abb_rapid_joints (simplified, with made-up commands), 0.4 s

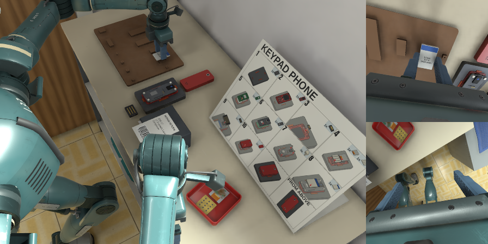R joints 94 45 -64 115 -74 115 -106, 374 -182 220, 0 0 -100, 0 -100 0, 110. L joints 85 71 -86 84 88 -89 29, 466 468 49, 0 1 -100, 28 -96 -1, 33. Torso joints 256. Base. Camera 348 -430 841, 13 58 -80, 98 -21 0
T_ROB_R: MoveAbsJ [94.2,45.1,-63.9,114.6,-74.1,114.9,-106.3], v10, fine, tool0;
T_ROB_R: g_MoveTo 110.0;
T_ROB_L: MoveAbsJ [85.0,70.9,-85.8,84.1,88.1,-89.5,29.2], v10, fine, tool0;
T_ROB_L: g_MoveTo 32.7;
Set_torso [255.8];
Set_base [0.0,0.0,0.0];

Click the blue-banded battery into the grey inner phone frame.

T_ROB_R: MoveAbsJ [94.2,45.2,-63.8,114.7,-74.1,114.8,-106.3], v10, fine, tool0;
T_ROB_L: MoveAbsJ [85.8,71.0,-85.2,84.8,88.2,-90.9,29.8], v10, fine, tool0;
T_ROB_L: g_MoveTo 20.0;
